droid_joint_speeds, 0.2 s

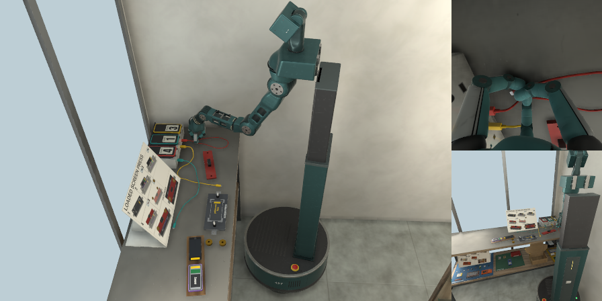R joints 14 22 72 -4 -52 -170, 565 -123 -3, 5 3 -100, -93 38 -3, 9, tips 0 -11 135, -12 -7 125, -12 7 135. Torso joints 772. Base. Camera -141 1567 1646, 22 -69 -69, -96 -26 -5

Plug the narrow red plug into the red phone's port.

[0.00, 0.00, 0.01, 0.00, -0.01, 0.00, 1.00, 0.000, 0.000, 0.000, 0.000, 0.000, 0.000, 0.000, 0.000, 0.000, 0.000, 0.000, 0.000, 0.00]
